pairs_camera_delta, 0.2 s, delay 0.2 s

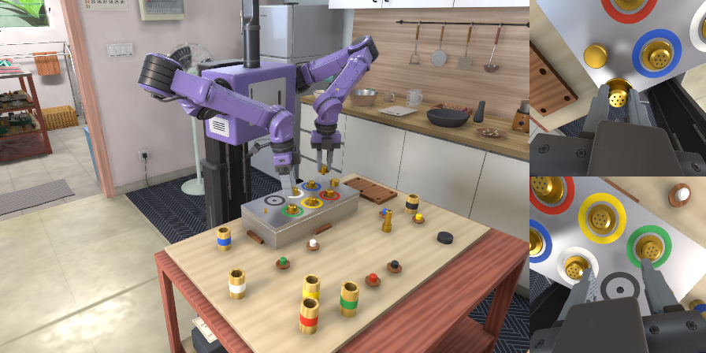R 77 33 1101, 19 90 38, -19 42 -89, 58. L 204 -36 1247, 1 91 42, -100 0 3, 23. Base. Camera 634, -1 -91 -42

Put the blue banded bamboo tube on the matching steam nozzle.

R: position x=-96 y=+42 z=-67 rotation rx=+0.8 ry=-2.5 rz=+4.2 | L: position x=-95 y=+18 z=-78 rotation rx=+0.1 ry=+12.8 rz=+5.9 grip=-10 | base forward=+0 left=+0 turn_left=+0.0
